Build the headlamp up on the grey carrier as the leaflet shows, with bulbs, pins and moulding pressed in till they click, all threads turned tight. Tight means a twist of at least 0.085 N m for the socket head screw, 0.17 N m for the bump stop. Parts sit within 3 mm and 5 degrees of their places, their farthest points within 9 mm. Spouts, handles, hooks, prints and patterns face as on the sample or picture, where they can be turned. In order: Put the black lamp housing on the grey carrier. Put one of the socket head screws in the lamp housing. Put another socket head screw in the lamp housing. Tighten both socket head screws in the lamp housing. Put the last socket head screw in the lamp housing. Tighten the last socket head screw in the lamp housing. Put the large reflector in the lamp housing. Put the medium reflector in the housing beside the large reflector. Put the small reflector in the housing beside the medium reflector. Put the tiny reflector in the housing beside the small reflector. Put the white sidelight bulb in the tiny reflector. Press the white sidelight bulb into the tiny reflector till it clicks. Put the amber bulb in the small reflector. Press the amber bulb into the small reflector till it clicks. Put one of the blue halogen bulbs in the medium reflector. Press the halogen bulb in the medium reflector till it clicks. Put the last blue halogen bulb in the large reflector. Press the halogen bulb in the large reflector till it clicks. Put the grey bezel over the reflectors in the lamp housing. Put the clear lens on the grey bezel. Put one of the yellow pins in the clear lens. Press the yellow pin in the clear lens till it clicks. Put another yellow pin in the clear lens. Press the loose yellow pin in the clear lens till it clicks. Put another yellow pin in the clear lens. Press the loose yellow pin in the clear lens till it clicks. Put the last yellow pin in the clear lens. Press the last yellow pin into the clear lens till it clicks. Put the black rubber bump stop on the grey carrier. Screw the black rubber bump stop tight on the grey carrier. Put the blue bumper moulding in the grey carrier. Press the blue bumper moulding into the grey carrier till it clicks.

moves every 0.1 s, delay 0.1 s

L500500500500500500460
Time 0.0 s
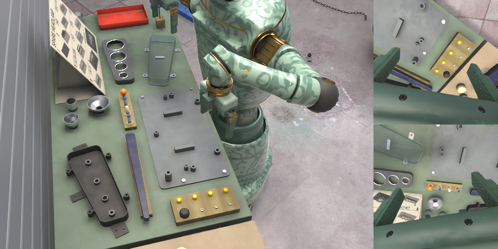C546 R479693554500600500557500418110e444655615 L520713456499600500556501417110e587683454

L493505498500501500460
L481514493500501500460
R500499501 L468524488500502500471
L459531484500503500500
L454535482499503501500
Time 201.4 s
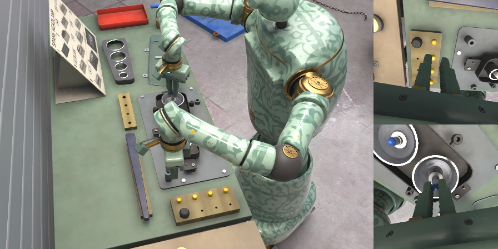C546 R486751528499600500406499534010e484700600 L489732425500600501489499599015e557696406

R501510501
R501508501
R500507500
R500504500
hold
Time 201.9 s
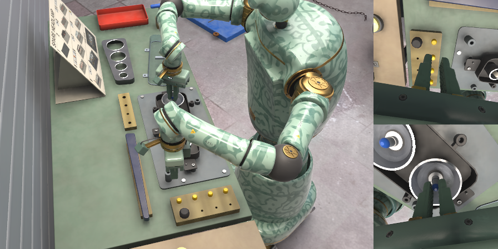C546 R486756528499600500406499534010e484702600 L489732425500600501489499599015e557696406

R501500500
hold
R501500500500499499510
hold
hold
hold
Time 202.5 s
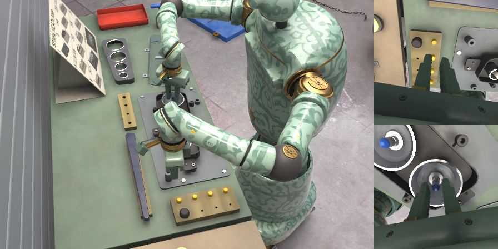C546 R486756528500600500406500534020e484703600 L490732425500600501489499599015e557696406

hold
R500495501
R500491501
R501489500
R501491500
hold
R500498500
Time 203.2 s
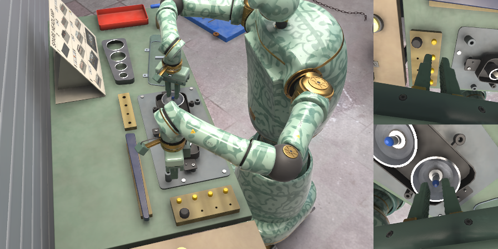C546 R486752528500600500406500534020e484700601 L490732425500600501489499599015e557696406

hold
hold
R501499500500500500479
hold
hold
hold
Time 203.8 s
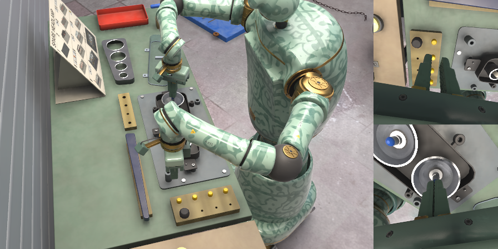C546 R486752528500600500406500534000e484700600 L489732425500600501489499599015e557696406

R500501500
R500503500
R500503501
R501502501
hold
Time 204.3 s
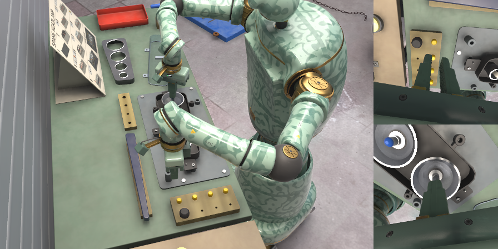C546 R486752528500600500406500534000e484701600 L490732425500600501489499599015e557696406

hold
hold
R500505500
R500508500
R501512501500500500500
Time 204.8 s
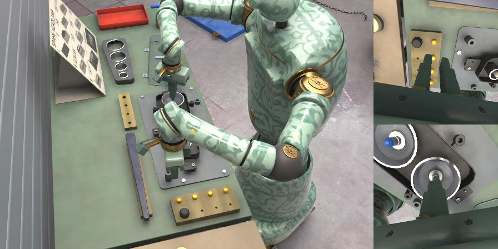C546 R486753528500600499406500534000e484701600 L490732425500600501489499599015e557696406

R501514501
R500515501
R500514501
R501508501
R501503501
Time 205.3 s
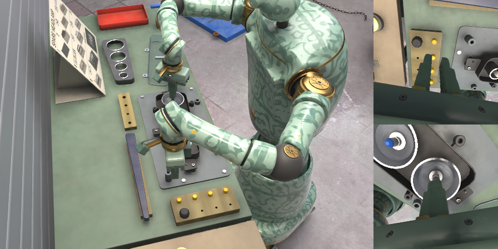C546 R486753528499600499406500534000e484701601 L490732425500600501489499599015e557696406

R500502501
hold
R501502501
hold
hold
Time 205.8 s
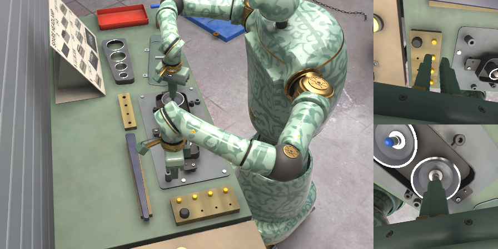C546 R486753528500600499406500534000e484701601 L490732425500600501489499599015e557696406

R501506500
R501511500
R500515501
R500518501
hold
hold
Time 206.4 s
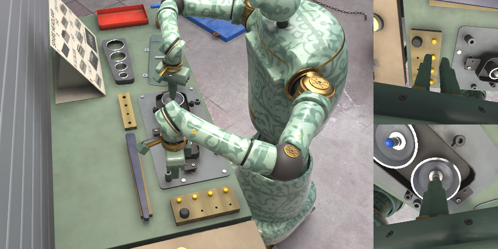C546 R486753528499600499406499534000e484701601 L490732425500600501489499599015e557696406

R501510501501500499500
R501503501
R501502501
hold
hold
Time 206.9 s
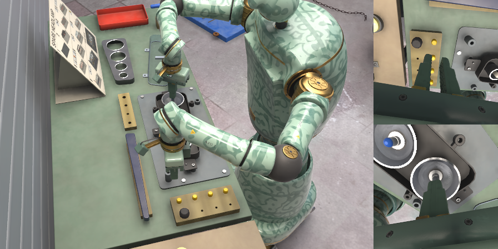C546 R486753528500600499406500534000e484701601 L489732425500600501489499599015e557696406

R501502500
R500499501500500500540
R498488503500498500540
R494476509500495500540
R481477526500492500540
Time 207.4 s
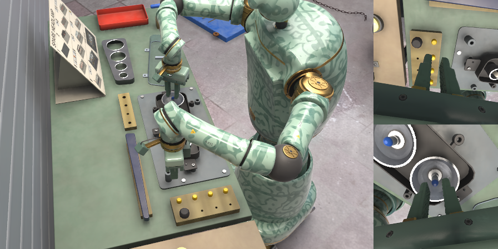C546 R485750529499600499405500532046e484697602 L489732425500600501489499599015e557696406

R468487543500490500540e509491539
R461496552500490499534e511498543
R460500553500489499500
R460500553501489500500
R460499553501489501500
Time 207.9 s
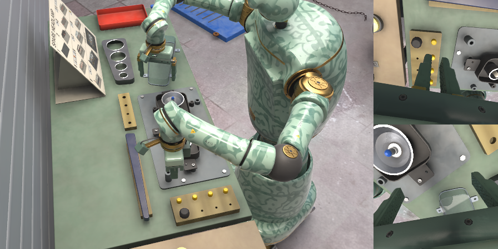C546 R467745551501600499401501514110e490694622 L489732425500600501490499599015e557696406

R461500554501489500500
R461500553500489500500
R460500553500489501500
R459500554501488501500
R459500554501488500500
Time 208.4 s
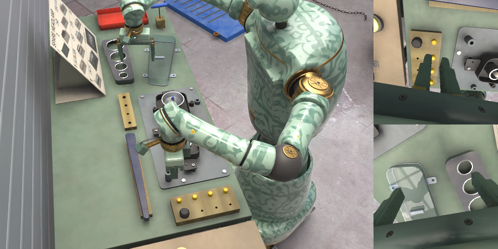C546 R446745578500600499400500494110e495693632 L489732425500600501489499599015e557696406

R460502552501489500500
R463513548501489501500
R468525542501489501500
R479532528501491501500
R490530513500494501500
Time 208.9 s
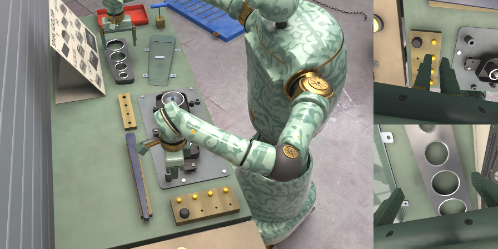C546 R428750601501600499403501476110e494695631 L490732425500600501489499599015e557696406

R497519503500497501500
hold
hold
hold
R501510500
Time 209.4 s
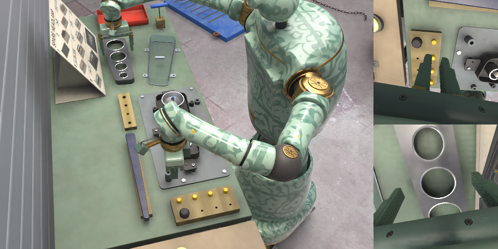C546 R425759604501600499404500471110e493699630 L489732425500600501489499599015e557696406

R501521500501500500500
R501526500
R500524500
R501518500
R501512500
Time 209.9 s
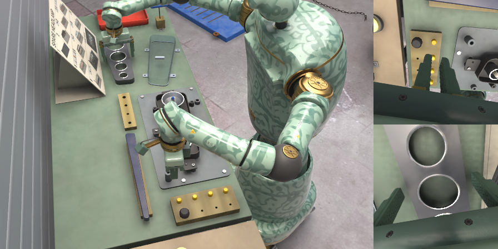C546 R425769604501600500404501471110e492704629 L489732425500600501489499599015e557696406

hold
R500501500
hold
hold
R501499500500500501480
hold
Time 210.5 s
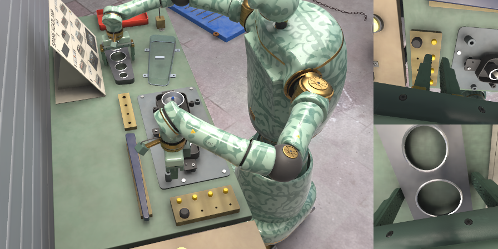C546 R425772604500600500404500471110e492705629 L489732425500600501489499599015e557696406

hold
hold
R500498500
R500490500
R500479500
R501465499
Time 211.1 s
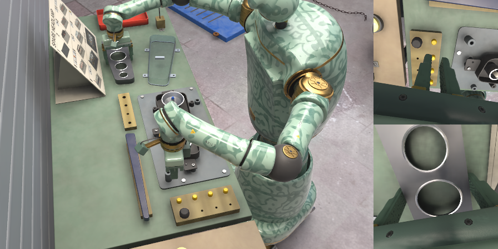C546 R425769604500600500404500471095e493703630 L489732425500600501489499599015e557696406

R503455497
R510451486
R518454472500501499500
R526470458
R532485449
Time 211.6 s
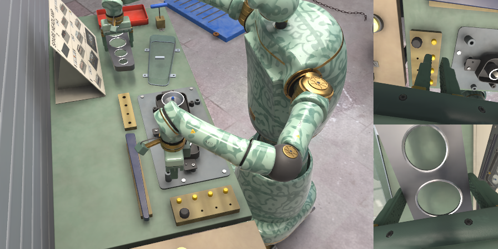C546 R430747596500600500404500471095e494692631 L490732425500600501489499599015e557696406

R534496446
R535499444500501500500
R535501443
R535500443499501499500
R535500444499501499500
